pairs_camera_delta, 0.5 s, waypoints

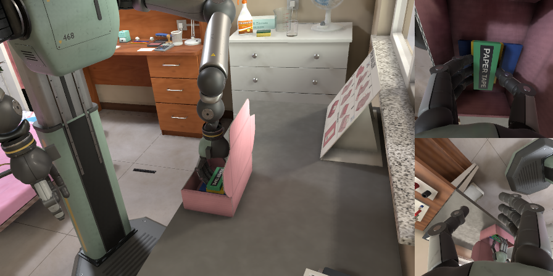R -338 149 768, 26 84 48, -47 -32 82, 56, tips 0 -38 145, 23 35 147, 0 35 147, -23 35 146. L 31 119 1057, 10 86 50, 93 9 -34, 37, tips 0 29 145, 23 -26 147, 0 -26 147, -23 -26 147. Base. Camera 1439, -10 -86 -49

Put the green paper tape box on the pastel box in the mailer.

R: position x=+0 y=+3 z=-2 rotation rx=-3.1 ry=-9.3 rz=-5.1 grip=-29 thumb thumb_x=+0 thumb_y=+22 thumb_z=-4 index index_x=+0 index_y=-16 index_z=-2 middle middle_x=+0 middle_y=-15 middle_z=-2 ring ring_x=+0 ring_y=-15 ring_z=-2 | L: position x=-1 y=-11 z=-6 rotation rx=+0.0 ry=+0.0 rz=-0.1 grip=+7 thumb thumb_x=+0 thumb_y=+5 thumb_z=+0 index index_x=+0 index_y=-4 index_z=+0 middle middle_x=+0 middle_y=-4 middle_z=+0 ring ring_x=+0 ring_y=-4 ring_z=+0 | base forward=+0 left=+0 turn_left=+0.0
